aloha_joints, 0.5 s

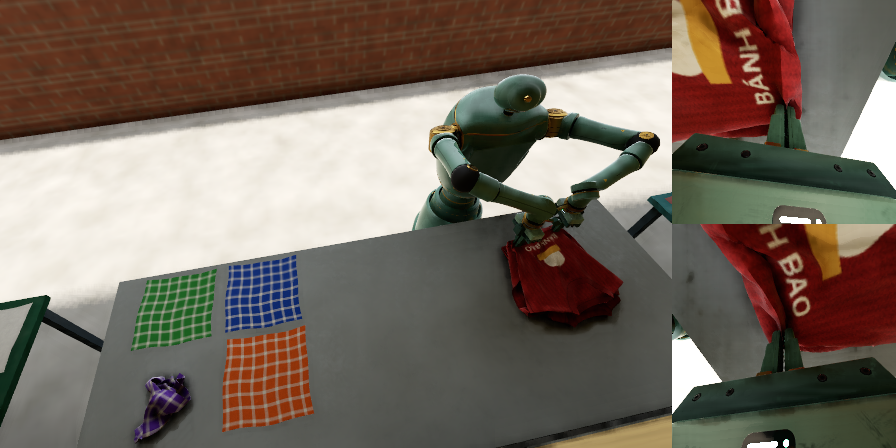R joints 120 15 -114 94 -99 84 -42, 510 -47 876, 0 -1 -100, 100 2 0, 5. L joints 119 34 -111 111 124 -88 0, 478 136 878, 0 0 -100, -99 16 0, 2. Torso joints 221. Base. Camera 1113 -840 1955, -62 8 -78, 19 98 -4
[2.074, 0.594, -1.940, 1.932, 2.162, -1.543, -0.004, 0.02, 2.092, 0.266, -1.988, 1.642, -1.729, 1.462, -0.736, 0.04, 0.221, 0.000, 0.000, 0.000]

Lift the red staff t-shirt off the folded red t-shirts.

[2.108, 0.456, -1.956, 2.006, 2.155, -1.463, 0.324, 0.00, 2.113, 0.375, -2.022, 1.709, -1.732, 1.445, -0.949, 0.06, 0.221, 0.000, 0.000, 0.000]
